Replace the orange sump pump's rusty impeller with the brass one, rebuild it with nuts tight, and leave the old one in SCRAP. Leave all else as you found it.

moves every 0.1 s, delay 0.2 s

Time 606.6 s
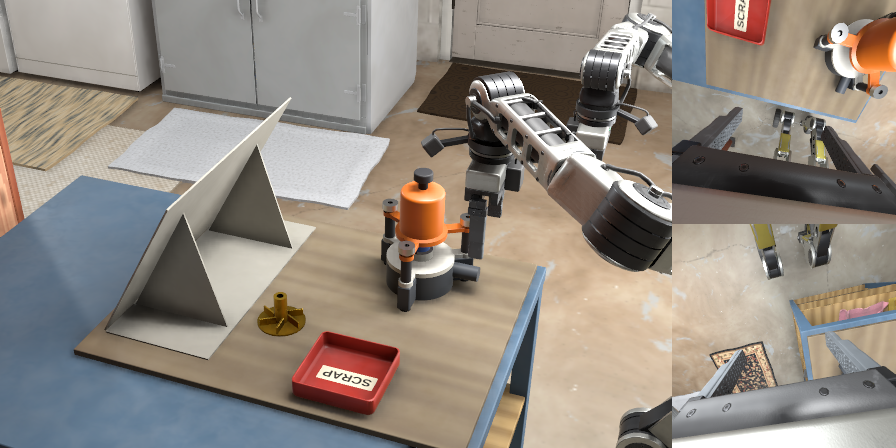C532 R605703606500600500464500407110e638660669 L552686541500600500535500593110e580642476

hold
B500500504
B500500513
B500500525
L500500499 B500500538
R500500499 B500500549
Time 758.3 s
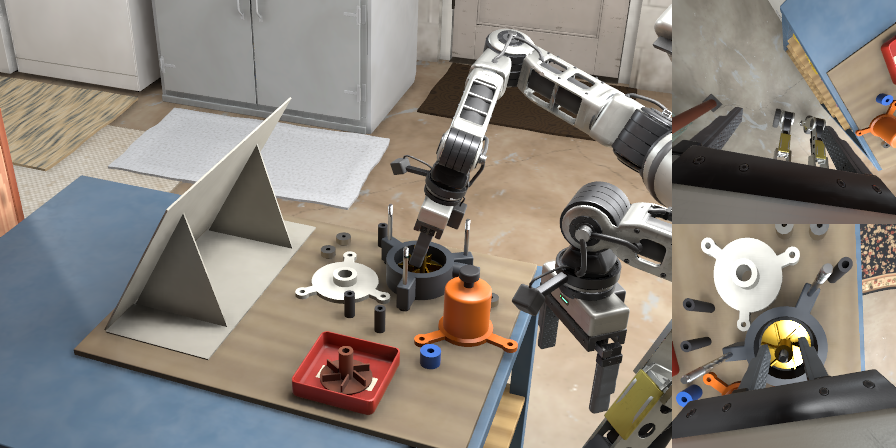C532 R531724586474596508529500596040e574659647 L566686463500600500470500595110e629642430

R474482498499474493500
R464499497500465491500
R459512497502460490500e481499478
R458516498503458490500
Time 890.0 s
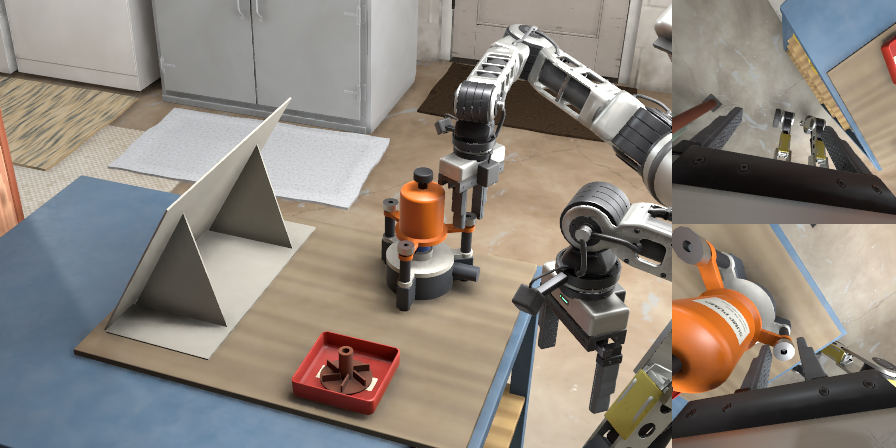C532 R552709589500600500567500574036e582659655 L566686463500600500470500595110e629642430

R500500500500448500500e500500500
R500500500500448500500
R500500500500448500500
R500500500500448500500
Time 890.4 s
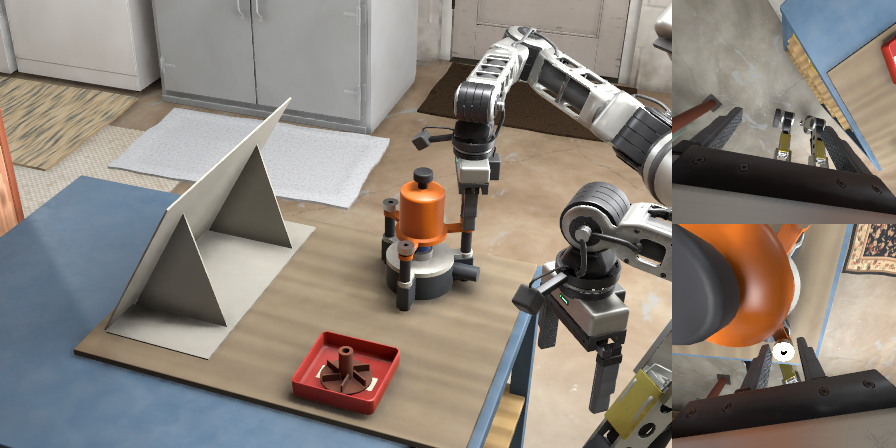C532 R552709589500600500495500600036e582660655 L566686463500600500470500595110e629642430

R500500500500448500500
R500500500500448500500e500499499
R500500500500448500500
R500500500500448500500
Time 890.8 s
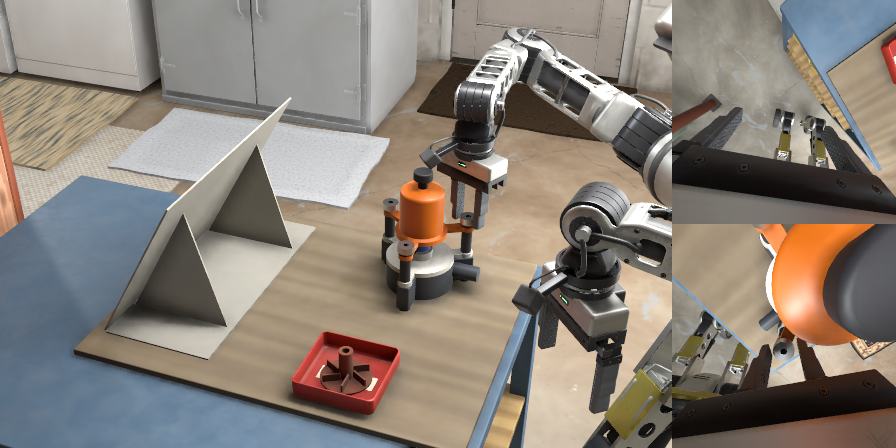C532 R552709589500600500426500567036e581661655 L566686463500600500470500595110e629642430

R500500500500448500500
R500500500500448500500e500500500
R500500500500448500500
R500500500500448500500
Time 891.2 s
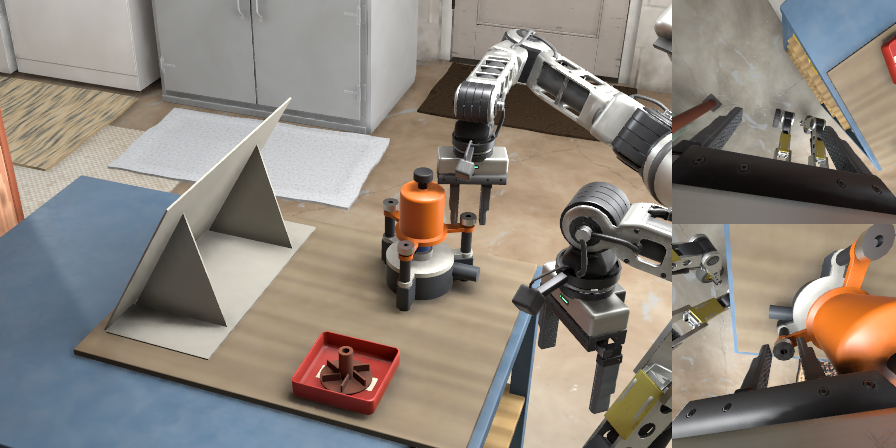C532 R552709589500600500400500495036e581662655 L566686463500600500470500595110e629642430

R500500500500449500500
R500500500500448500500e500500500
R500500500500448500500
R500500500500448500500
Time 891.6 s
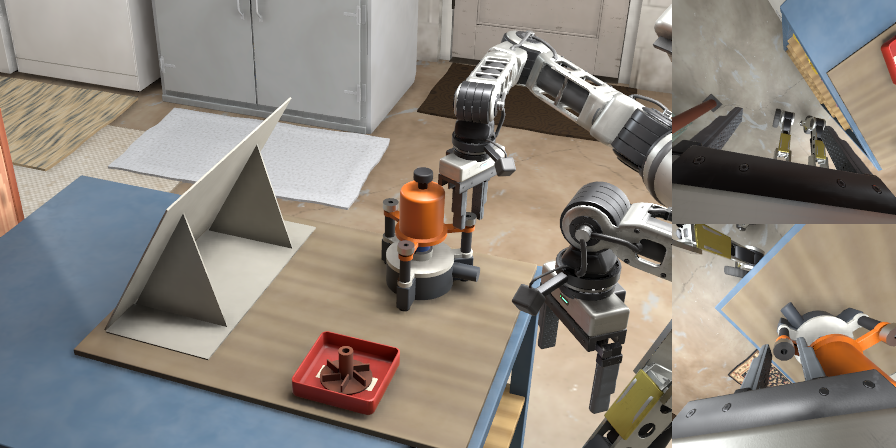C532 R552709589500600500433500426036e581663655 L566686463500600500470500595110e629642430

R500500500500448500500
R500500500500448500500e500500500
R500500500500448500500
R500500500500448500500
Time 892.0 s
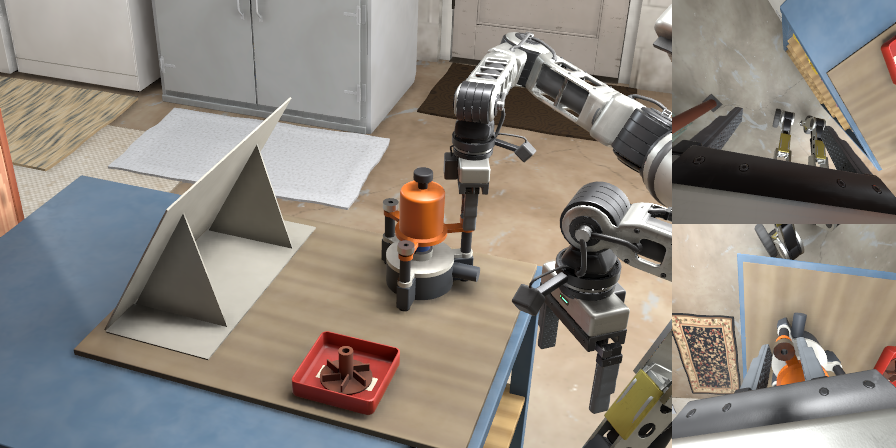C532 R552709589500600500505500400036e581663655 L566686463500600500470500595110e629642430

R500500500500452500500
R500500500500470500500
hold
hold
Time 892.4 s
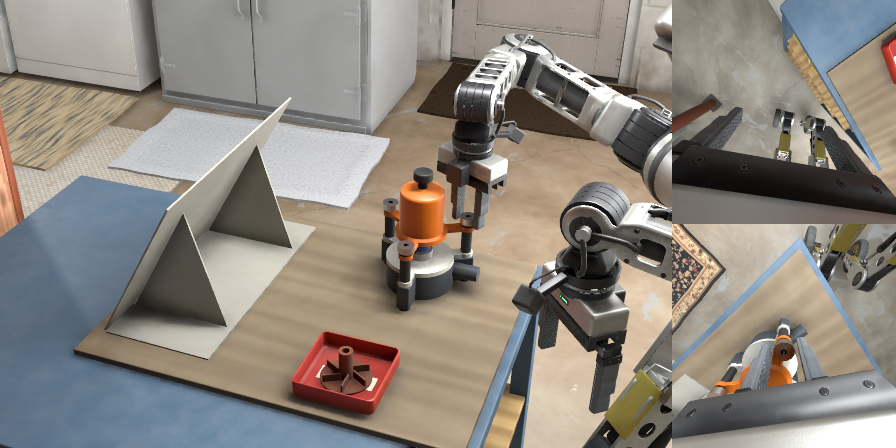C532 R552709589500600500573500431036e581664655 L566686463500600500470500595110e629642430

R500500500500500500500
hold
R500500500500500500464
hold
hold
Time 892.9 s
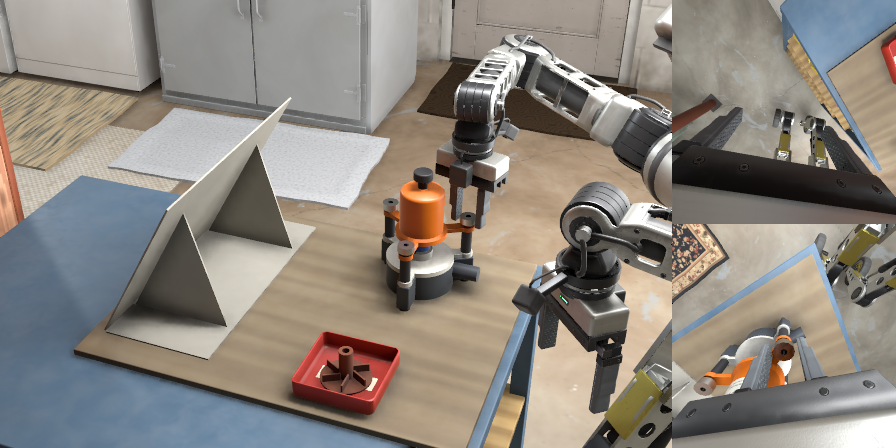C532 R552709589500600500579500438036e581664655 L566686463500600500470500595110e629642430

hold
R500500500500504500500
R500500500500522500500e501496500
R500500500500541500500
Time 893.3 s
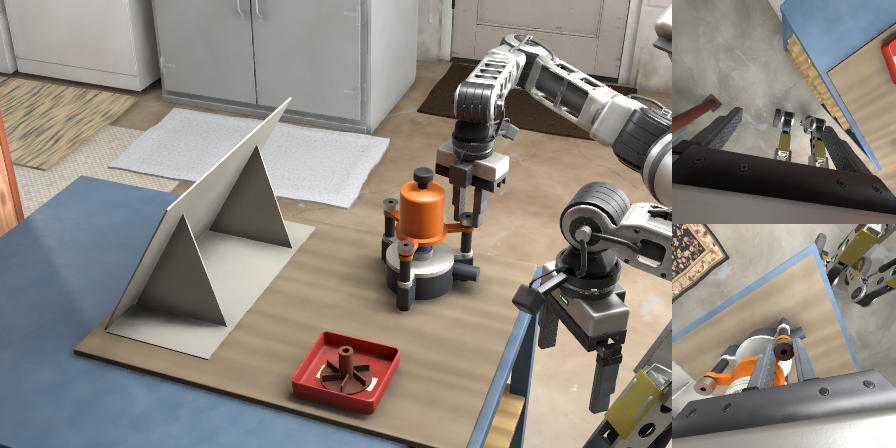C532 R552709589500600500578500438025e581664655 L566686463500600500470500595110e629642430

R500500500500550500500
R500500500500552500500
R500500500500552500500e501497500
R500500500500552500500
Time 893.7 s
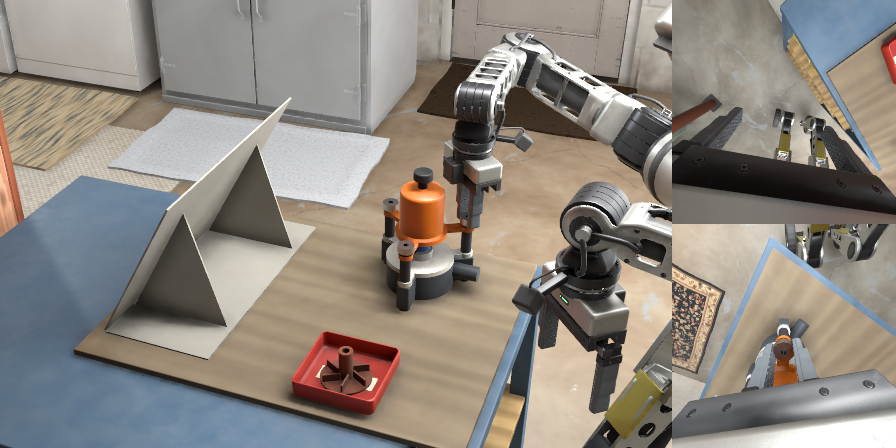C532 R552709589500600500529500404025e581663655 L566686463500600500470500595110e629642430

R500500500500552500500
R500500500500552500500
R500500500500552500500e501497500
R500500501500552500500
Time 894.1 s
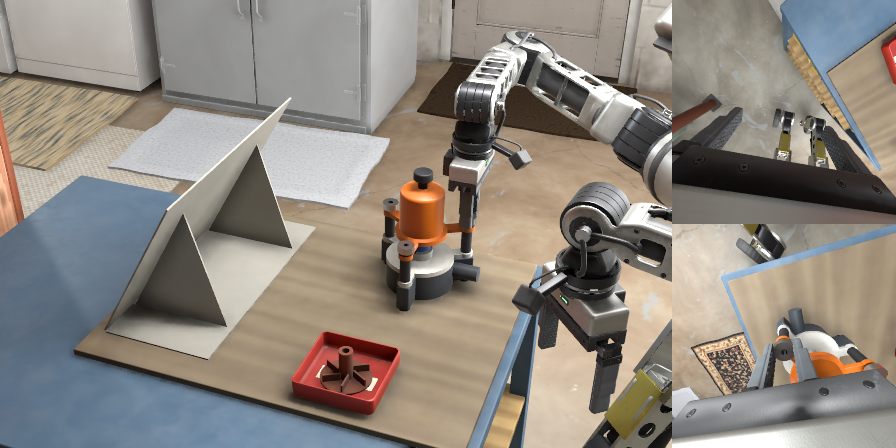C532 R552709589500600500453500412025e581663655 L566686463500600500470500595110e629642430

R500500501500552500500
R500500501500552500500
R500500501500552500500e501497500
R500500501500552500500
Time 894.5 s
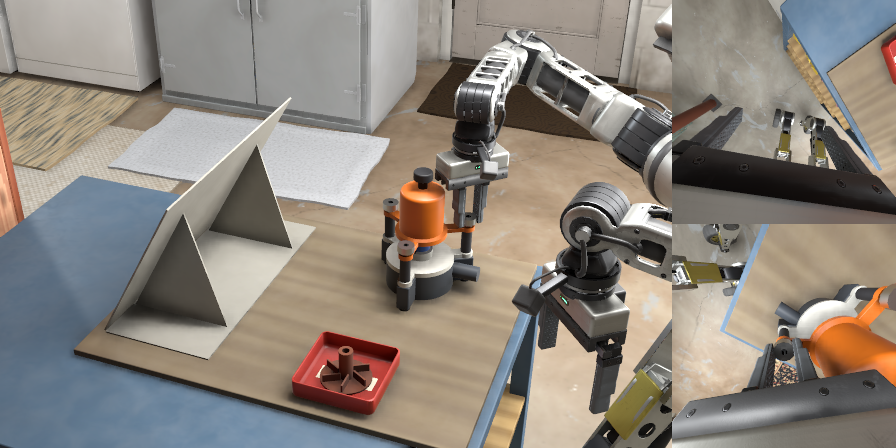C532 R552709589500600500404500471025e581662655 L566686463500600500470500595110e629642430

R500500501500552500500
R500500501500552500500
R500500501500552500500e501497500
R500500501500552500500
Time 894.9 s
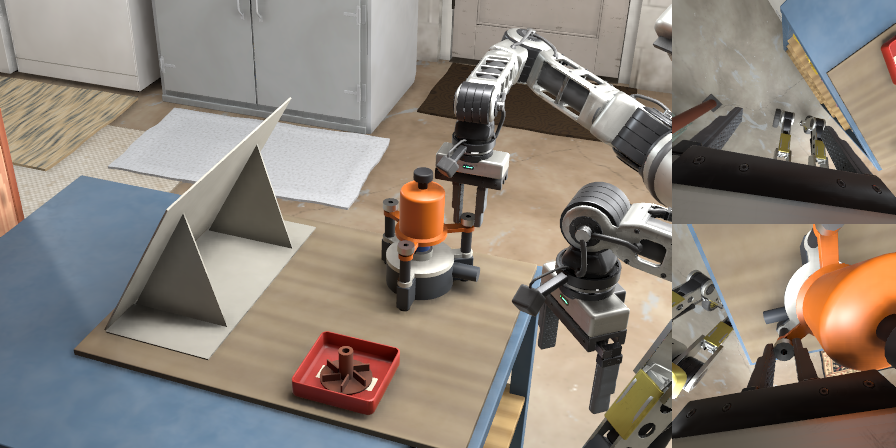C532 R552709589500600500412500547025e581661655 L566686463500600500470500595110e629642430

R500500501500552500500
R500500501500552500500
R500500500500552500500e501497500
R500500500500552500500
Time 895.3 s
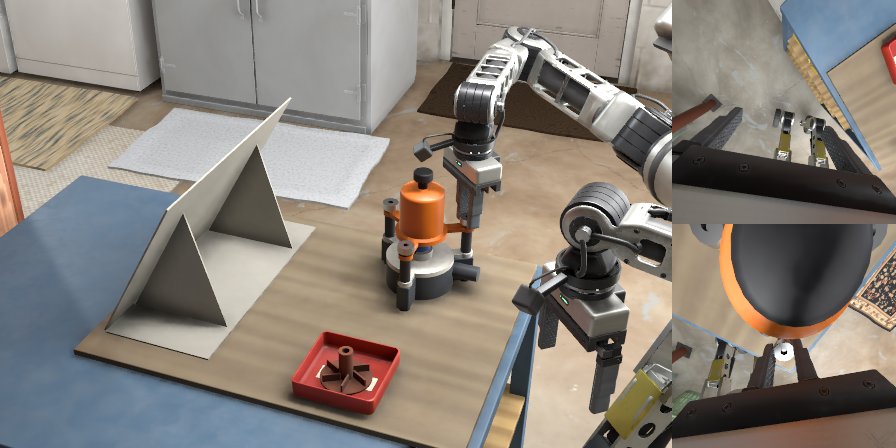C532 R552709589500600500471500596025e581661655 L566686463500600500470500595110e629642430

R500500500500552500500
R500500500500552500500e501497500
R500500500500552500500
R500500500500552500500
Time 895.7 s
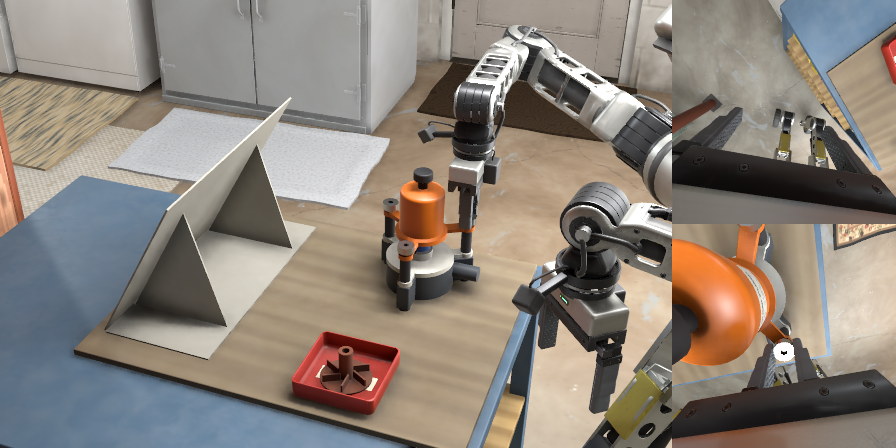C532 R552709589500600500547500588025e582660654 L566686463500600500470500595110e629642430

R500500500500552500500
R500500500500549500500e502496501
R500500500500531500500
hold
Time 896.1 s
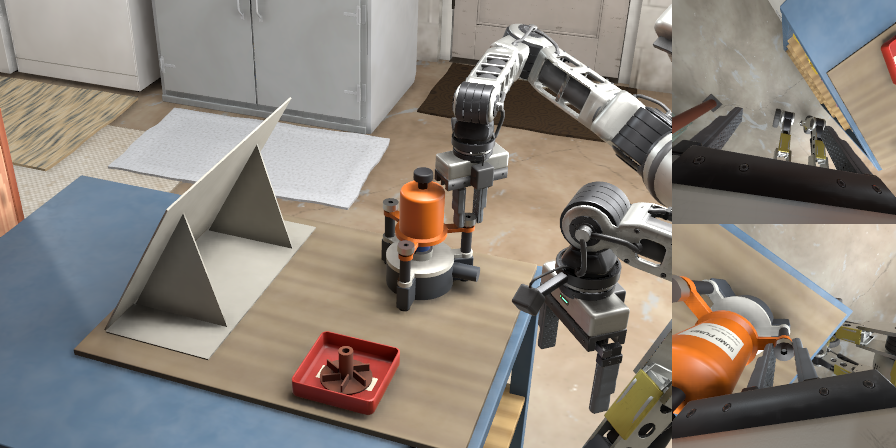C532 R552709589500600500595500530025e582659654 L566686463500600500470500595110e629642430

hold
R500500500500500500500
R500500500500500500511
hold
hold
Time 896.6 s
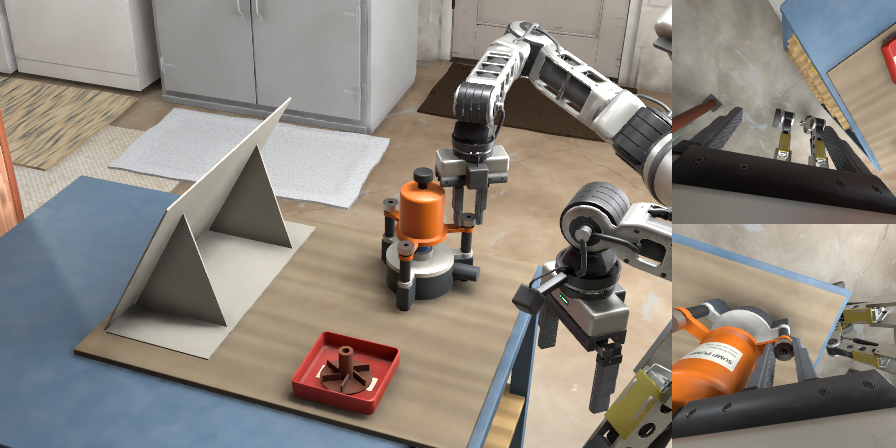C532 R552709589500600500599500512025e582658654 L566686463500600500470500595110e629642430

hold
R500500500500497500500
R500500500500478500500
R500500500500458500500
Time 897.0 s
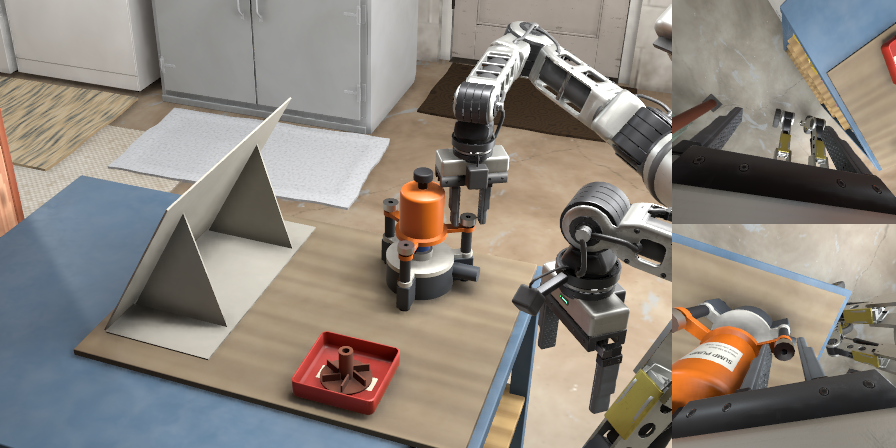C532 R552709589500600500599500512036e582658654 L566686463500600500470500595110e629642430

R500500500500450500500
R500500500500449500500
R500500500500448500500e500500500
R500500500500448500500
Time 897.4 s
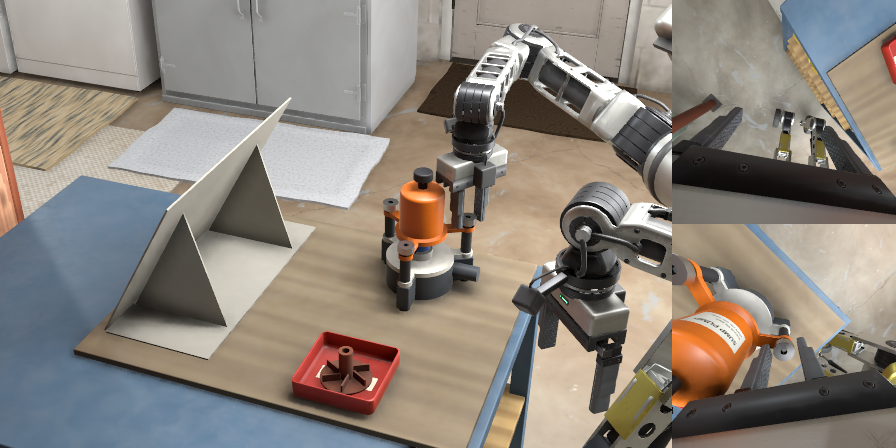C532 R552709589500600500580500559036e582659654 L566686463500600500470500595110e629642430

R500500500500448500500
R500500500500448500500
R500500500500448500500e501499501
R500500500500448500500
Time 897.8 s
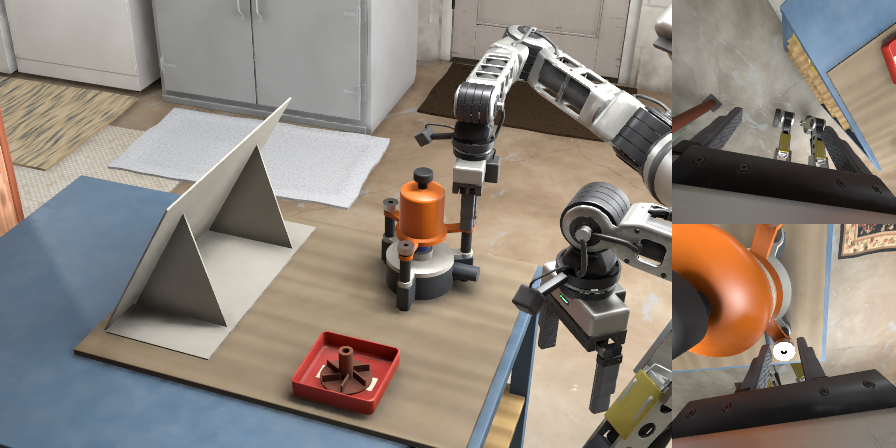C532 R552709589500600500515500599036e581660654 L566686463500600500470500595110e629642430

R500500500500448500500
R500500500500448500500
R500500500499448500500
R500500500500448500500e501500501
